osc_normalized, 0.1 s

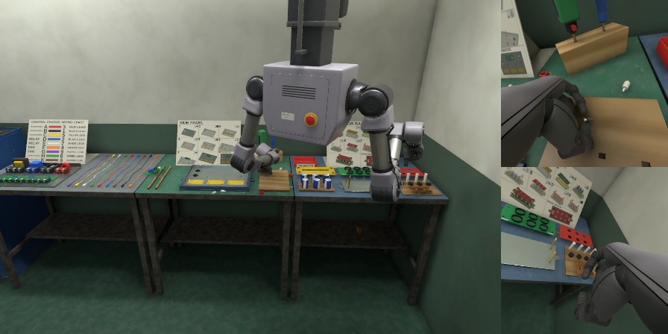R 461 -310 1007, 0 0 -100, 100 0 0, 11, tips 15 28 108, 22 65 109, 5 43 74, -11 40 66, -27 38 59. L 440 416 792, 24 -26 -93, -51 -85 10, 6, tips 15 -31 108, 22 -61 109, 5 -44 74, -11 -40 66, -27 -38 60. Base. Camera -1069 -463 1599, 76 51 -40, 55 -83 -1

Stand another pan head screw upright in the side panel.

[0.000, 0.000, 0.000, 0.000, 0.000, 0.000, 0.78, 0.000, 0.000, 0.000, 0.000, 0.000, 0.000, 0.000, 0.000, 0.000, 0.000, 0.000, 0.000, 0.000, 0.000, 0.000, 0.000, 0.000, 0.000, 0.000, 0.000, 0.000, 0.97, 0.000, -0.025, 0.000, 0.000, 0.019, -0.001, 0.000, 0.000, 0.000, 0.000, 0.000, 0.000, 0.000, 0.000, 0.000, 0.000, 0.000, 0.000]
